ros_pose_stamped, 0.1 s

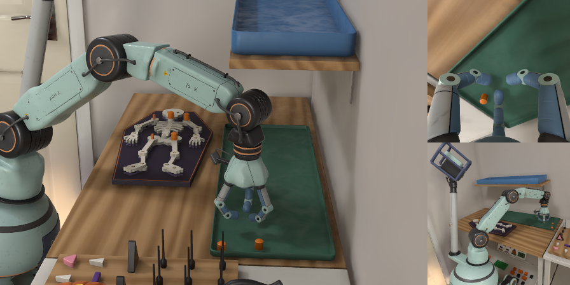R 563 -263 37, -1 1 -100, 93 37 -1, 28, tips 0 -21 132, 19 11 132, -19 11 133. Base. Camera 566 -1541 745, -5 92 -38, 100 6 1
pose: {position: {x: 0.5634, y: -0.2631, z: 0.0374}, orientation: {x: -0.562, y: -0.827, z: 0.000, w: 0.007}}
gripper: {position: 0.0275}
thumb: {thumb_x: 0.0000, thumb_y: -0.0214, thumb_z: 0.1320}
index: {index_x: 0.0191, index_y: 0.0114, index_z: 0.1323}
middle: {middle_x: -0.0188, middle_y: 0.0108, middle_z: 0.1326}
base: {forward: 0.0000, left: 0.0000, turn_left: 0.000}

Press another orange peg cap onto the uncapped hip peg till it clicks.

pose: {position: {x: 0.5835, y: -0.3058, z: 0.0365}, orientation: {x: -0.533, y: -0.846, z: -0.003, w: 0.003}}
thumb: {thumb_x: 0.0000, thumb_y: -0.0213, thumb_z: 0.1321}
index: {index_x: 0.0192, index_y: 0.0114, index_z: 0.1323}
middle: {middle_x: -0.0188, middle_y: 0.0109, middle_z: 0.1325}
